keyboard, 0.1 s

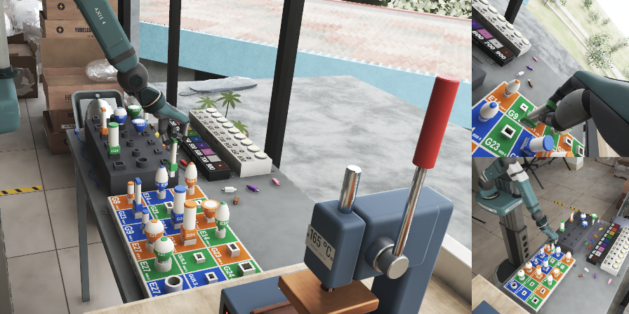R -120 548 1205, 2 100 0, 91 -2 41, 0, tips 16 36 124, 17 55 125, 7 45 64. Base. Camera 787, 4 42 90, 100 -10 0

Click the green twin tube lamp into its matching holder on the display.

> a1 f18 s1 l1
